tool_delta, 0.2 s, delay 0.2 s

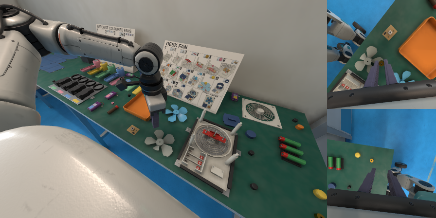R 413 309 -47, 0 100 0, -51 0 -86, 40. L -36 366 277, -1 100 0, -32 -1 95, 18. Base. Head 32 46. Camera 446, 0 72 70, 100 0 0

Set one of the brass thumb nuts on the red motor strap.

R500500500500500500500 L458481495501499439482 B500500500
